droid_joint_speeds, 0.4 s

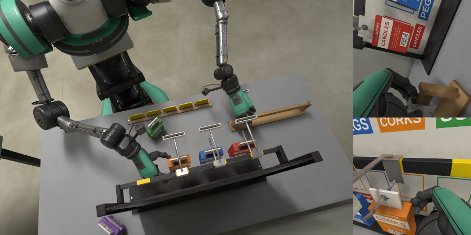R joints 56 15 -41 88 27 -60 73, 663 29 900, 18 65 -74, 97 -25 1, 42, tips 15 17 124, 24 74 126, 7 74 126, -10 42 58, -22 41 53. L joints 88 73 -100 99 13 -33 44, 629 410 823, 43 46 -78, -88 41 -24, 15, tips 15 -28 124, 23 -58 125, 7 -58 125, -10 -40 60, -21 -40 55. Torso joints 197. Base. Camera 784 16 1605, -35 16 -92, 47 88 -3

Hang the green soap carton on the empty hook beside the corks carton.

[-0.36, 0.38, 0.17, 0.86, 0.11, -0.28, 0.11, 0.39, 0.000, 0.000, 0.001, 0.000, 0.009, 0.001, 0.000, 0.009, 0.001, 0.000, -0.002, 0.011, 0.001, -0.003, 0.011, 0.09, 0.45, 0.06, 0.52, 0.21, -0.13, -0.25, 1.00, 0.000, 0.000, 0.000, 0.000, 0.000, 0.000, 0.000, 0.000, 0.000, 0.000, -0.002, -0.005, 0.000, -0.003, -0.005, 0.000, 0.000, 0.000, 0.000]
